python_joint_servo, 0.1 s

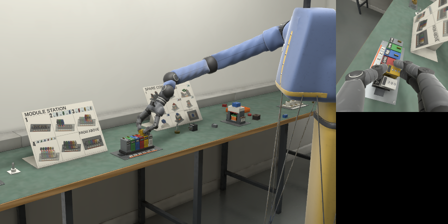R joints 63 23 -80 84 -39 -28 156, 943 123 120, 50 46 -74, 81 -55 20, 20, tips 0 -22 176, 15 13 175, -15 28 178. Torso joints 884. Base. Camera 690 2529 853, 5 -97 -25, -100 -5 1
arm.servo_j([1.102, 0.394, -1.388, 1.463, -0.680, -0.492, 2.717])
arm.gripper.move(0.020)
arm.move_thumb(0.000, -0.022, 0.176)
arm.move_index(0.015, 0.013, 0.175)
arm.move_middle(-0.015, 0.028, 0.178)
torso.move(0.884)
base.move(0.000, 0.000, 0.000)

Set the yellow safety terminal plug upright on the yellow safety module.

arm.servo_j([1.101, 0.393, -1.389, 1.460, -0.681, -0.489, 2.717])
arm.gripper.move(0.000)
arm.move_thumb(0.000, 0.017, 0.154)
arm.move_index(0.015, -0.010, 0.163)
arm.move_middle(-0.015, -0.013, 0.160)
